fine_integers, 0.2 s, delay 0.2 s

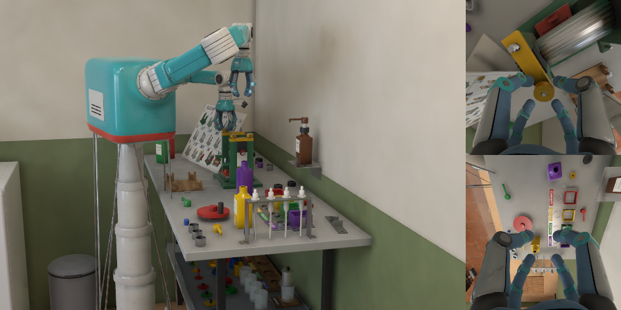R 306 -351 418, -1 0 -100, 48 -88 0, 41, tips 0 -27 124, 27 0 123, 0 27 123, -27 0 123. L 450 50 222, 0 1 -100, -2 -100 -1, 41, tips 0 27 123, 27 0 123, 0 -27 123, -26 0 123. Base. Camera -753 -2230 646, 47 86 -21, 88 -48 0
30598,-35077,41844,30405,7810,-105,4062,0,-2719,12366,2692,0,12306,0,2683,12345,-2694,0,12348,44997,5043,22185,-31347,271,11,4051,0,2681,12271,2688,0,12311,0,-2710,12291,-2646,0,12251,0,0,0

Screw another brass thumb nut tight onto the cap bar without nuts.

30575,-35087,41792,30408,7805,-116,4073,0,-2773,12358,2632,0,12381,0,2730,12339,-2747,0,12343,45036,5036,22178,-28347,-13440,-158,4070,0,2643,12264,2723,0,12321,0,-2661,12280,-2657,0,12246,-8,0,0
